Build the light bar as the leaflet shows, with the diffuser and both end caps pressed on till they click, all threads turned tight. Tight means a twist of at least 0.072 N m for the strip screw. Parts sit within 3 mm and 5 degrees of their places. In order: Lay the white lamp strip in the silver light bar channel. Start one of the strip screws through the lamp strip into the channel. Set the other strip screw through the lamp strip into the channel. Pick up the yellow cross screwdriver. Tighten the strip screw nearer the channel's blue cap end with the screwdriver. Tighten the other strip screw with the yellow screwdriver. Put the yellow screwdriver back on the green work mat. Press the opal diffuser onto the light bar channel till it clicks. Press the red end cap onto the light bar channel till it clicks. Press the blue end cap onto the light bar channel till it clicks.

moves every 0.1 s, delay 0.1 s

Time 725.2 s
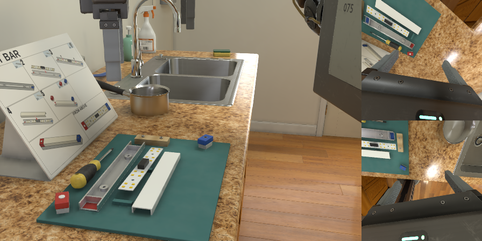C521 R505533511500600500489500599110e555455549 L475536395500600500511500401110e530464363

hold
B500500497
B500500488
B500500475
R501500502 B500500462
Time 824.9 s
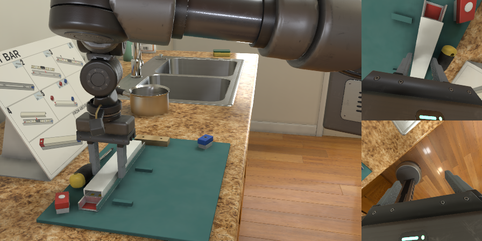C521 R584533563500600500556500583110e647455560 L462601429500600500402500521047e472508374

L501487501500500500471
L503489510
L504496519e499495518
L505499524e499496524
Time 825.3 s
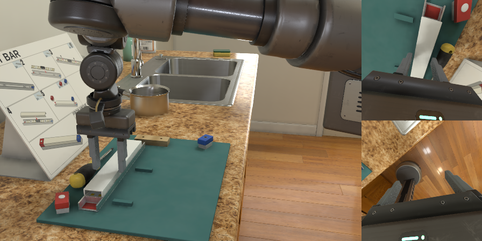C521 R584533563500600500556500583110e647455560 L462598431500600500402500521042e472506375

L505501524
L503503515
L501506505
L500508499
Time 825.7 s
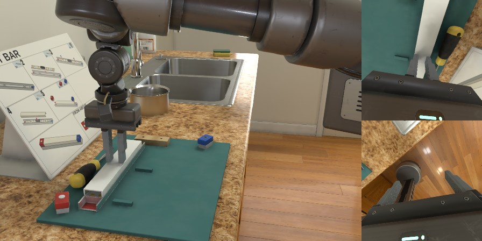C521 R584533563500600500556500583110e647455560 L464598440500600500402500521018e472506384

L500511498
L500515498
L500517498
L500518498
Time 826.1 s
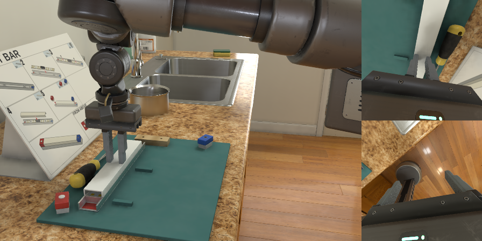C521 R585533563500600500556500583110e647455560 L464598440499600501402499521018e472507384

hold
hold
L500505498
L500496496500500499529
L497494484500500499500
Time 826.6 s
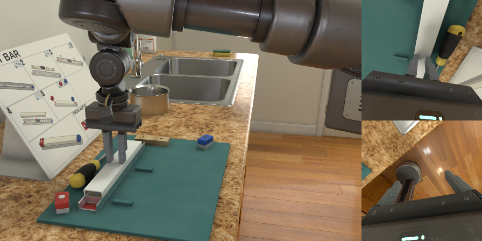C521 R584533563500600500556500583110e647455560 L464599440499600500402499521018e472507384

L495495471
L495497465e503496469
L494499469
L494500478
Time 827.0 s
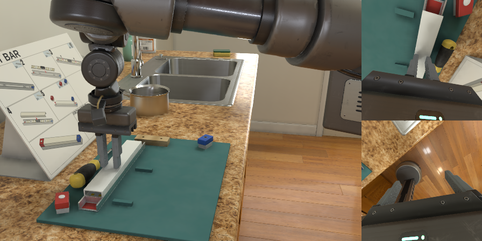C521 R584533563500600500556500583110e647455560 L462597430500600500402500521018e472506375

L496501486
hold
L500500498
hold
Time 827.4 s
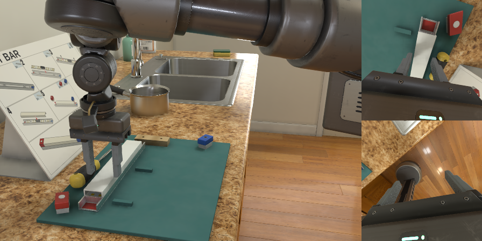C521 R583533563500600500556500583110e647455560 L460597423500600500402500521047e473506368

hold
hold
L500507500
L500513500
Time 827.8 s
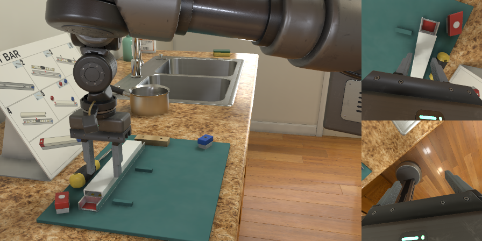C521 R584533563500600500556500583110e647455560 L461597423500600500402500521047e473506368

L500511500
L500505500
hold
hold
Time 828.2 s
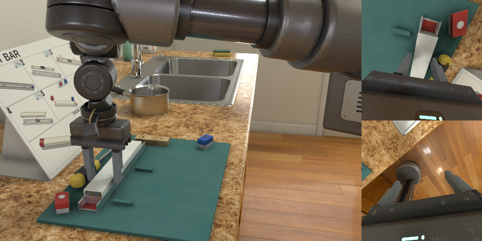C521 R584533563500600500556500583110e647455560 L460601423500600500402500521047e473508369

L501500500500500500489
hold
L500500500
hold
L500497500
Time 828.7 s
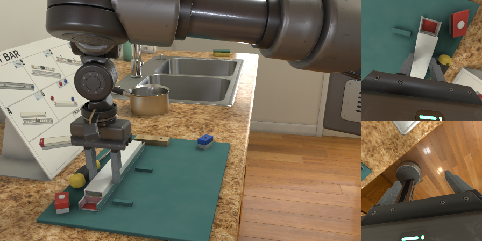C521 R584533563500600500556500583110e647455560 L461601423500600500402500521040e473508369

L500493500500500500495
L500492500
hold
L501497500
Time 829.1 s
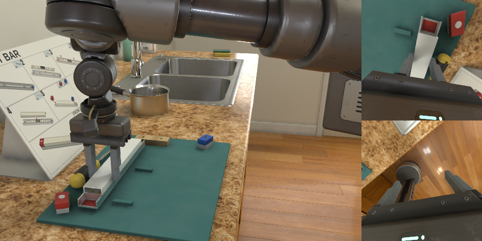C521 R584533563500600500556500583110e647455560 L461599423500600500402500521039e473507369

L500498500
L500499500501500500500
hold
hold
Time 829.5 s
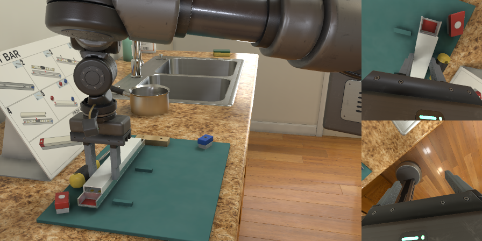C521 R584533563500600500556500583110e647455560 L461599423500600500402500521039e473507369

L500503500
L500506500
L500506500
L500503501500500500510
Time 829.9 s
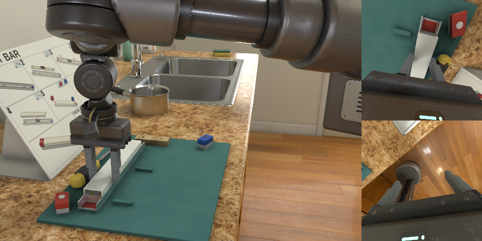C521 R584533563500600500556500583110e647455560 L461601423500600500402500521039e473508369

L501501500500500500508
hold
hold
L500500500
hold
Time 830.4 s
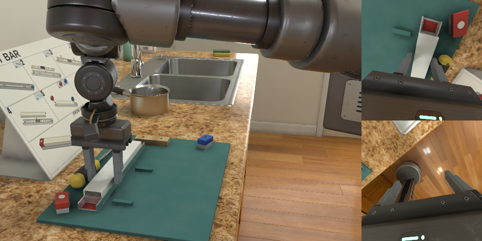C521 R584533563500600500556500583110e647455560 L461601423500600500402500521047e473508369

hold
L500492500
L499485499500503500506
L492483491500516500500
L483486481500531500500e505486485
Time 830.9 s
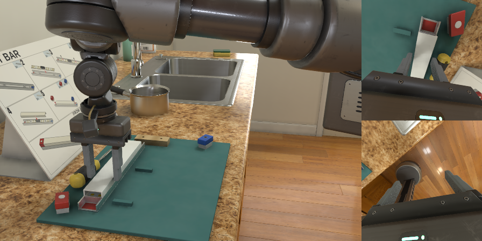C521 R584533563500600500556500583110e647455560 L460598423500600500403500523047e473507368

L475491473500544500500
L471497469500551500500
L472502468500552500500
L475504472500547501500
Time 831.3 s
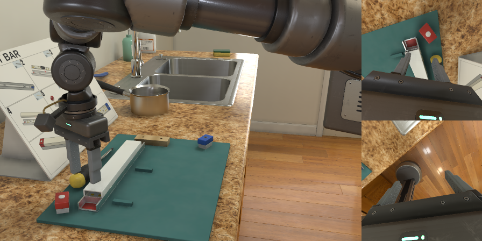C521 R584533563500600500556500583110e647455560 L452594413501600500430500572053e475503362

L483507482500533501500
L491510490500518501500
L497508496500507500500
L499503499
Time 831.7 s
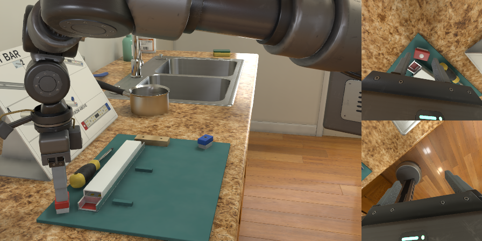C521 R584533563500600500556500583110e647455560 L444597405500600500472500596053e476504359

hold
hold
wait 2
L500499501
hold
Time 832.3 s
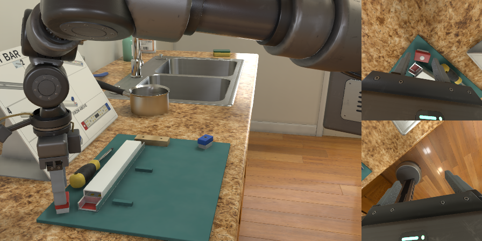C521 R584533563500600500556500583110e647455560 L444598405500600500474500597053e476504358

hold
hold
L501507500
L501513501
L500512500
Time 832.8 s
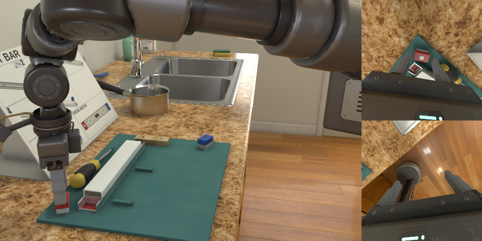C521 R584533563500600500556500583110e647455560 L444599405500600501474500597053e476505359

Le499506500
L500501500
hold
hold
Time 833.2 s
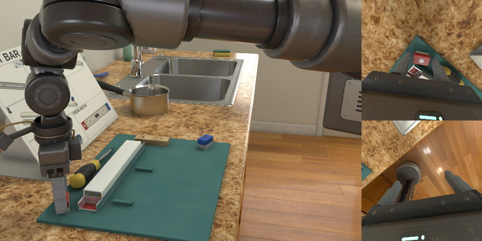C521 R584533563500600500556500583110e647455560 L444602405500600501474500597053e475507359

hold
hold
L500500500500501500460
L500500500500501500460
L500500500500500500460
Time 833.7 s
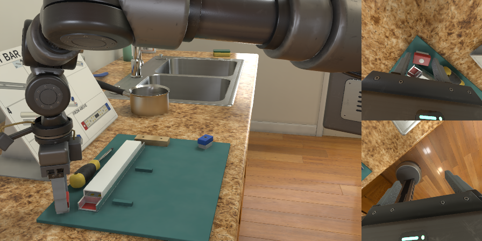C521 R584533563500600500556500583110e647455560 L444602405500600501475500597049e475507359

L500500500500500500460
L500500500500500500490
L501500500500500500490
L501500500500500500490
L500500500
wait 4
L500490500
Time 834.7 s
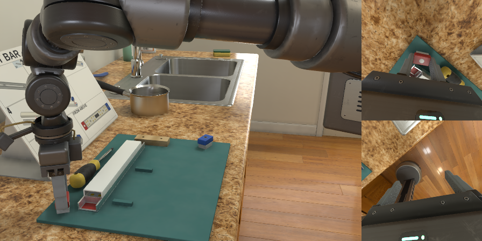C521 R584533563500600500556500583110e647455560 L444602405500600500475500597039e475507359

L501481500500497500500
L507478501500485500500
L513481501499471500500
L518489501500458500500
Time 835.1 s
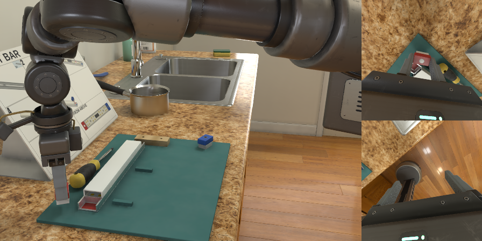C521 R584533563500600500556500583110e647455560 L445596405500600501466499594039e476505357

L521496501500449499500
L521501501500449499500e502502493
L519502501500455499500e502495497
L514500502500467500500e502494497
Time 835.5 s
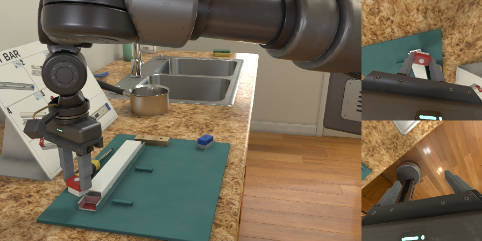C521 R584533563500600500556500583110e647455560 L453593405500600500416500554039e477506354

L509499501500479500500e501499498
L504500500500489500500e501499497
hold
hold
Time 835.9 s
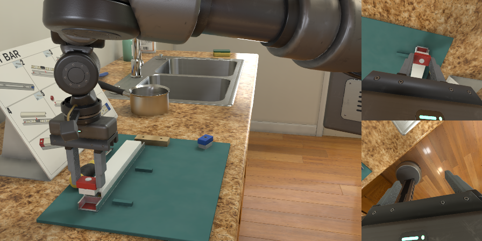C521 R584533563500600500556500583110e647455560 L457593406500600500402500522039e478504353

hold
hold
L500507501
L500514500500501500500
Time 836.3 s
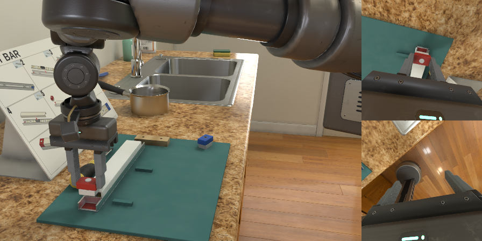C521 R584533563500600500556500583110e647455560 L457594406500600500402500521039e478504353

L500515499
L500513499
L500510500
L500506500
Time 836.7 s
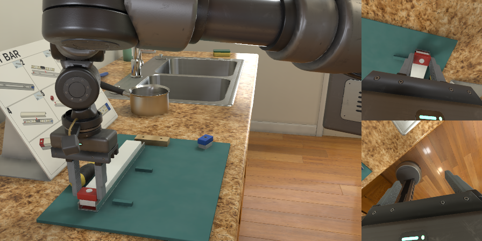C521 R584533563500600500556500583110e647455560 L457600406500600500402500522039e477507353

L500503501
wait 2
L500501500
hold
L500503500
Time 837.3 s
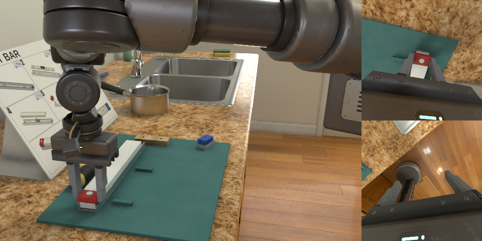C521 R584533563500600500556500583110e647455560 L457601406500600500402500522039e477508354

L500507500
L500511500
L500515500
L500516501
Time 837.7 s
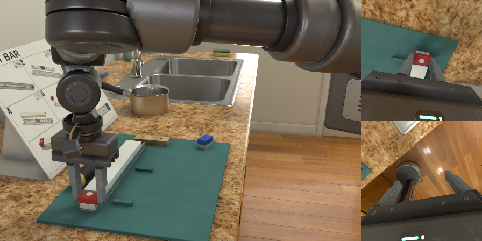C521 R584533563500600500556500583110e647455560 L457601406499600500402499522039e477508354

hold
L500513501
L500506500
R497500501 L500500501
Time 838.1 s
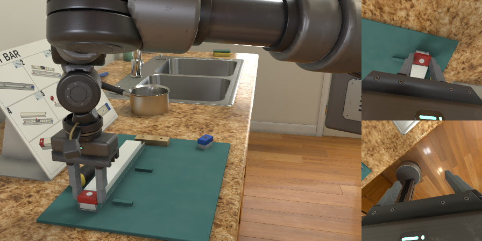C521 R584533563500600500556500583110e647455560 L457601406499600500402499522039e477508354

L500494500
R500499500 L501492501
L501493501
L501496501
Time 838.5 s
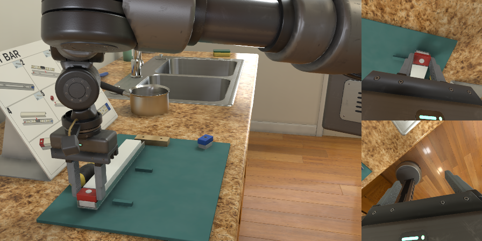C521 R584533563500600500556500583110e647455560 L457599406500600499403500522039e477508354

hold
hold
L500504500
L501507500
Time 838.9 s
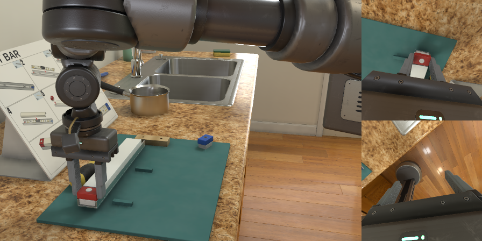C521 R584533563500600500556500583110e647455560 L456599406500600499402500522039e477507354

L501506500
L500502500501500500510
L500501500500500500508
hold
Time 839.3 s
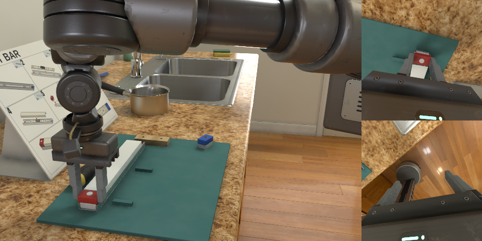C521 R584533563500600500556500583110e647455560 L457601406500600500402499522044e477509353

hold
hold
hold
L500492499
L502485502500502500506
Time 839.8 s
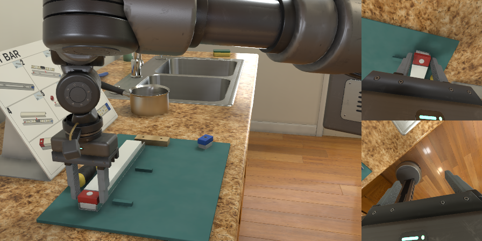C521 R584533563500600500556500583110e647455560 L457601406500600500402500522047e477509354

R500500500 L512482514500510500500e499487509
L523484527500521500500e496486520
L533489540500531500500e494486531
L540496548500538500500
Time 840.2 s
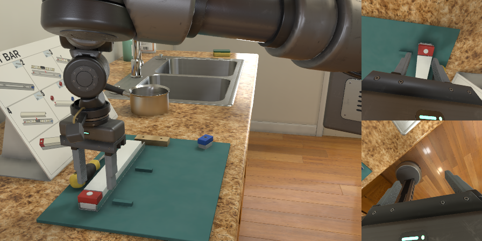C521 R584533563500600500556500583110e647455560 L461595411500600501407499536053e476504357

L544500552500541500500
L543500552500541499500
L543500551500540499500e497493558
L544500551500540500500e502492564
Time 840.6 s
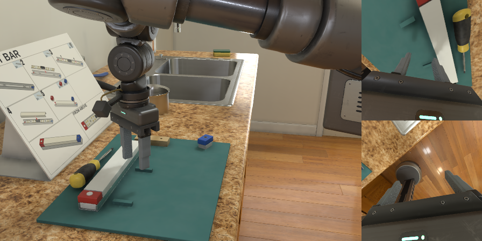C521 R584533563500600500556500583110e647455560 L478594432500600500441500581053e473501376

L544500552500541500500e505494563
L543500552500540500500e510496563
L543500552500540500500e515497564
L543500551500540500500e519497562
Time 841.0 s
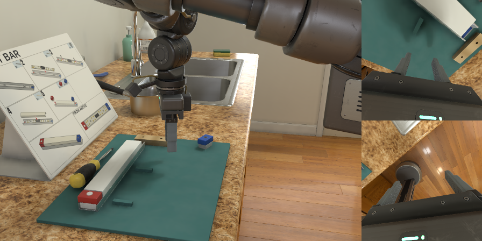C521 R584533563500600500556500583110e647455560 L497594454500600500496500600053e476498403

L540502547501538499500e522499556
L535505542501533500500
L524509528501522500500
L512511514500511500500
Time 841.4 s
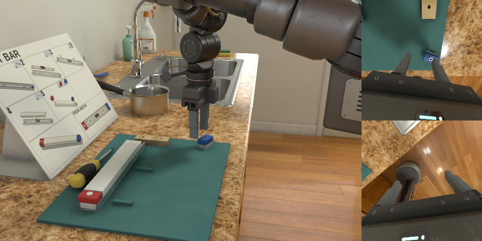C521 R584533563500600500556500583110e647455560 L513595473500600500549500587053e485498427

L503508504500504500500
hold
hold
hold
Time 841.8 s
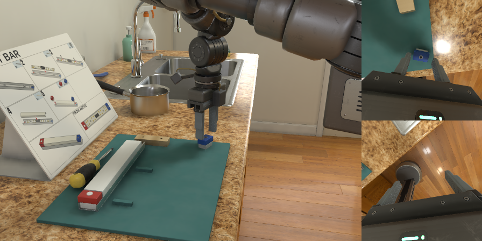C521 R584533563500600500556500583110e647455560 L517598477500600500558500582053e487500433

hold
L499507500
L499513499
L499511499
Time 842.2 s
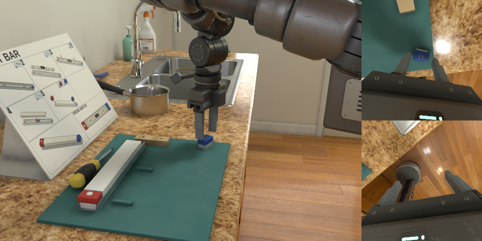C521 R584533563500600500556500583110e647455560 L516599477500600500557500582053e487501432

L500505500
hold
hold
hold
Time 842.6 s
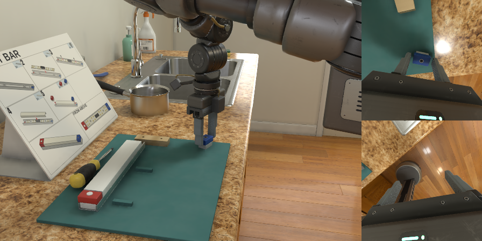C521 R584533563500600500556500583110e647455560 L516602477500600500557500582053e486503433

hold
L499500499
hold
L500500500500500500460
L501500500500500500460
